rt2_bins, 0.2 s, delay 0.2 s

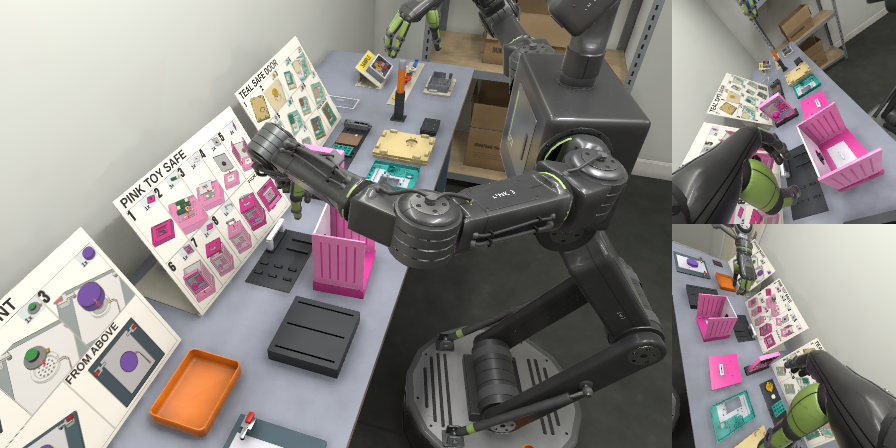R 304 -298 384, 0 0 -100, 92 39 0, 96, tips 15 -12 123, 21 106 124, 4 106 125, -13 107 122, -28 104 102. L 531 120 225, 0 0 -100, 8 100 0, 37, tips 15 -21 125, 24 -73 125, 6 -73 125, -10 -40 66, -21 -39 59. Base. Camera 385 958 880, 7 -77 -64, -100 -8 -1

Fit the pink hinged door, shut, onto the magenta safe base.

0 127 125 127 129 128 128 0 128 128 128 128 128 128 128 128 128 128 128 128 128 128 128 127 126 129 129 128 128 157 128 128 128 128 128 128 128 128 128 128 128 128 128 128 128 112 92 115
